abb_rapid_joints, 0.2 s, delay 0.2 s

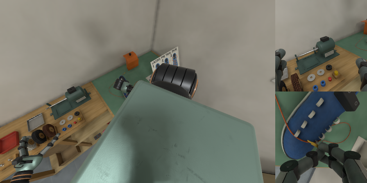R joints -7 22 98 -7 -94 86, 373 -463 919, -4 -47 -88, 11 -88 47, 0, tips 0 -2 143, 12 3 145, -12 2 145. L joints 5 12 87 86 -53 -1, 589 134 1075, 62 -76 -19, -78 -59 -20, 126, tips 0 75 145, 12 -74 147, -12 -74 147. Torso joints 901. Base. Head -62 57. Camera 85 -62 1649, 25 -48 -84, -89 -46 0
T_ROB_R: MoveAbsJ [-6.7,21.8,97.8,-6.5,-94.1,86.2], vmax, fine, tool0;
T_ROB_R: g_MoveTo 0.0;
T_ROB_R: Set_thumb [0.0,-1.9,143.3];
T_ROB_R: Set_index [11.5,3.1,145.4];
T_ROB_R: Set_middle [-11.5,2.1,145.1];
T_ROB_L: MoveAbsJ [4.7,11.8,87.0,86.4,-52.8,-1.2], vmax, fine, tool0;
T_ROB_L: g_MoveTo 126.1;
T_ROB_L: Set_thumb [0.0,75.2,145.4];
T_ROB_L: Set_index [11.5,-74.1,146.5];
T_ROB_L: Set_middle [-11.5,-74.1,146.5];
Set_torso [901.2];
Set_base [0.0,0.0,0.0];
Set_head [-62.4,57.2];

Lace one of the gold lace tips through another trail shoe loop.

T_ROB_R: MoveAbsJ [-6.7,21.2,98.2,-6.6,-92.2,87.3], vmax, fine, tool0;
T_ROB_R: Set_thumb [0.0,13.1,133.9];
T_ROB_R: Set_index [11.5,-9.5,138.9];
T_ROB_R: Set_middle [-11.5,-10.0,138.8];
Set_base [-0.1,-0.1,0.0];
Set_head [-62.3,57.2];
